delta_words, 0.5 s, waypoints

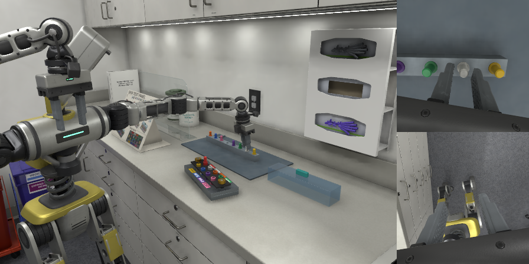R -314 204 740, 0 100 0, -63 0 -78, 47. L 211 540 1436, 14 99 6, 38 0 -92, 26. Base. Camera 610, -1 31 95, 100 4 0

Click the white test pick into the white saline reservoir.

R right 0 L right 2 down 12 tipaway 0 B500500500
